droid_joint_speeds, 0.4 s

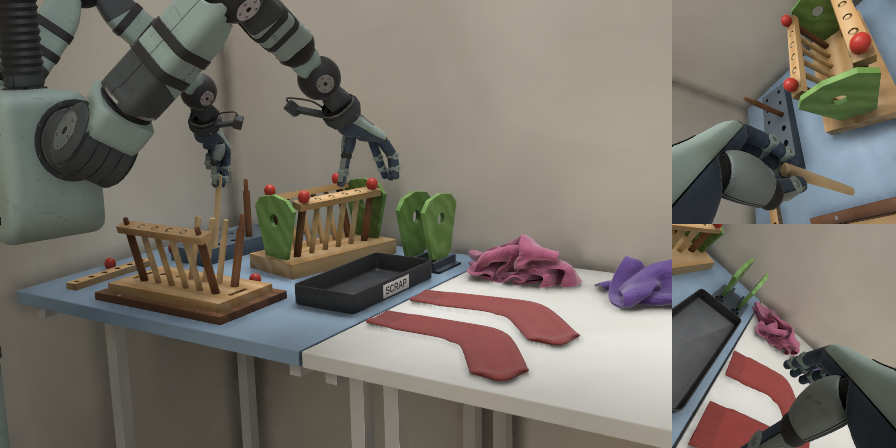R joints 150 33 28 110 38 -4 -23, 540 -240 254, 0 0 -100, 100 1 0, 81, tips 13 -10 103, 18 89 104, 3 90 105, -11 90 102. L joints 151 -7 19 113 33 -21 41, 486 172 208, -15 -2 -99, -76 -64 13, 3, tips 13 -30 104, 20 -49 105, 5 -42 105, -8 -36 49. Torso joints 724. Base. Camera -482 -1533 531, 58 79 -21, 80 -60 -4

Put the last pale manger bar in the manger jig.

[-0.01, 0.00, 0.00, -0.01, 0.00, 0.00, -0.01, 0.00, 0.000, 0.000, 0.000, 0.000, 0.000, 0.000, 0.000, 0.000, 0.000, 0.000, 0.000, 0.000, -0.01, -0.01, 0.00, -0.01, 0.00, -0.01, 0.00, 1.00, 0.000, 0.000, 0.000, 0.000, 0.000, 0.000, 0.000, 0.000, 0.000, 0.000, 0.000, 0.000, 0.000, -0.023, -0.035, 0.316]
